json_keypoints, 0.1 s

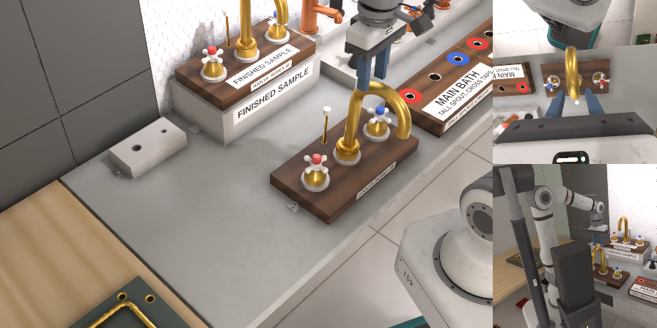R 138 -306 253, -3 3 -100, 91 42 -1, 40. Base. Camera 620 414 894, -22 -67 -71, -94 34 -3
{"arm": {"points": [141.9, -310.3, 372.9, 111.1, -318.6, 253.5, 165.2, -293.8, 252.6]}, "base": [0.0, 0.0, 0.000]}

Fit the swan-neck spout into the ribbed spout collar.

{"arm": {"points": [161.7, -302.5, 408.8, 130.9, -310.6, 289.3, 185.0, -285.8, 288.5]}, "base": [0.1, 0.0, 0.000]}
